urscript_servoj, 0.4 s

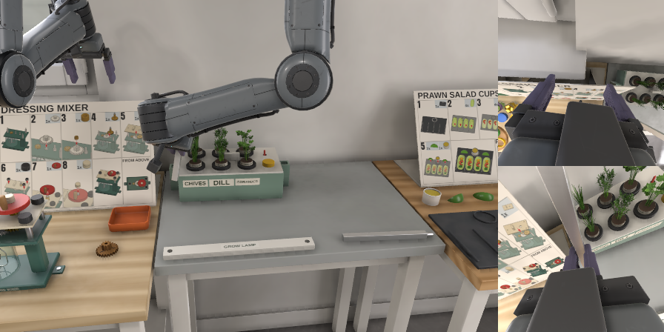R joints -18 7 -78 88 73 -22 21, 208 23 184, 75 2 -66, -11 -98 -15, 15. L joints -21 6 -7 132 35 -91 -27, 356 271 332, 34 0 -94, 0 -100 0, 94. Torso joints 707. Base. Camera -758 -154 617, 89 -1 -45, 0 -100 1
servoj([-0.3098, 0.1197, -1.3559, 1.5377, 1.2727, -0.3900, 0.3627]) # right
rq_move(215) # right
servoj([-0.3685, 0.1106, -0.1135, 2.3069, 0.6183, -1.5863, -0.4634]) # left
rq_move(0) # left
set_torso([0.707])
set_base([0.000, 0.000, 0.0000])

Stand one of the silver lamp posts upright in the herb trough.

servoj([-0.1918, 0.0290, -1.3010, 1.3595, 1.1596, -0.2776, 0.2546]) # right
rq_move(255) # right
servoj([-0.3707, 0.1067, -0.1116, 2.3056, 0.6187, -1.5834, -0.4679]) # left
